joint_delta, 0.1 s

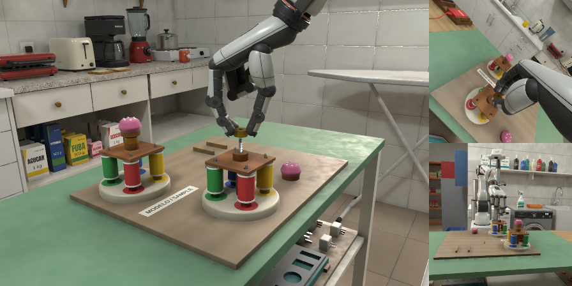R joints -7 -19 126 -3 43 -25, 506 93 169, 1 -1 -100, 96 26 0, 17, tips 21 45 177, 34 82 178, 9 84 178, -14 60 80, -31 60 72. Torso joints 370. Camera 157 641 339, 57 -76 -30, -81 -59 -2

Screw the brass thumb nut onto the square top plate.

R502502499505502495485t501514496i499495499m500494497r499501499l501500500
